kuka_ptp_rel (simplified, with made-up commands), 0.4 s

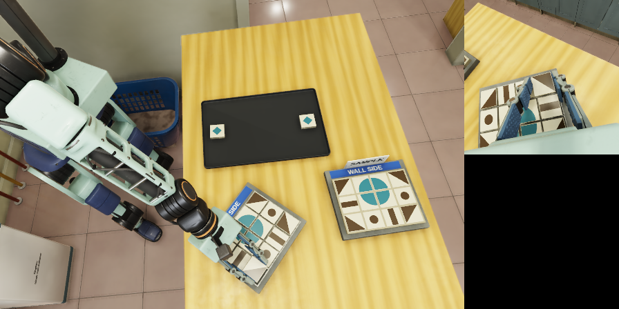R joints 22 47 13 104 28 -11 145, 682 -134 67, 63 -12 -77, -20 -98 -2, 44. Torso joints 422. Base. Camera 738 -206 880, -26 36 -90, 90 43 -9

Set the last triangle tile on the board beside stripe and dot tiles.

PTP_REL {A1 -0.34, A2 0.16, A3 -0.32, A4 -0.04, A5 0.10, A6 -0.33, A7 -0.19}
GRIP(36.2)
